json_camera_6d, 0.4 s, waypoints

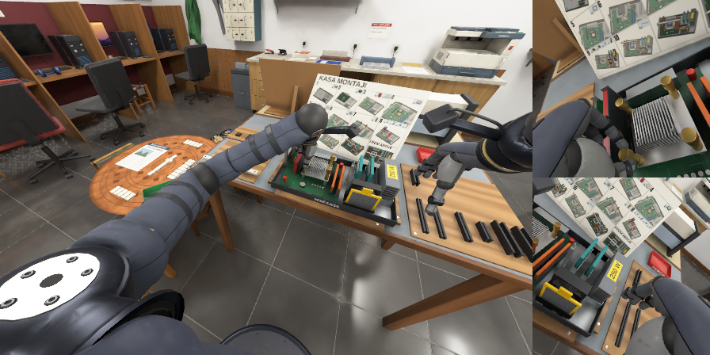R 332 23 368, 0 73 68, 44 -61 66, 96, tips 15 -12 123, 21 106 124, 4 106 125, -13 107 122, -28 104 102. L 134 -52 605, 0 74 68, -17 67 -72, 3, tips 15 -35 124, 16 -60 125, 7 -45 63, -10 -42 57, -22 -41 51. Base. Camera 1262, 0 -73 -68
{"right": {"position": [0.332, 0.023, 0.368], "rotation": [-0.899, -0.298, 0.322, 0.438, -0.610, 0.660], "gripper": 0.096, "thumb": [0.015, -0.012, 0.123], "index": [0.021, 0.106, 0.124], "middle": [0.004, 0.106, 0.125], "ring": [-0.013, 0.107, 0.122], "little": [-0.028, 0.104, 0.102]}, "left": {"position": [0.134, -0.052, 0.605], "rotation": [0.985, 0.117, -0.128, -0.174, 0.667, -0.724], "gripper": 0.003, "thumb": [0.015, -0.035, 0.124], "index": [0.016, -0.060, 0.125], "middle": [0.007, -0.045, 0.063], "ring": [-0.010, -0.042, 0.057], "little": [-0.022, -0.041, 0.051]}, "base": [0.000, 0.000, 0.000]}

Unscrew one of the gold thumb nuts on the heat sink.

{"right": {"position": [0.332, 0.023, 0.368], "rotation": [-0.899, -0.298, 0.322, 0.438, -0.610, 0.660], "gripper": 0.096, "thumb": [0.015, -0.012, 0.123], "index": [0.021, 0.106, 0.124], "middle": [0.004, 0.106, 0.125], "ring": [-0.013, 0.107, 0.122], "little": [-0.028, 0.104, 0.102]}, "left": {"position": [0.134, -0.053, 0.604], "rotation": [0.984, 0.120, -0.129, -0.176, 0.669, -0.722], "gripper": 0.006, "thumb": [0.005, -0.034, 0.124], "index": [0.026, -0.061, 0.125], "middle": [0.007, -0.045, 0.066], "ring": [-0.010, -0.041, 0.060], "little": [-0.021, -0.040, 0.054]}, "base": [0.000, 0.000, 0.000]}
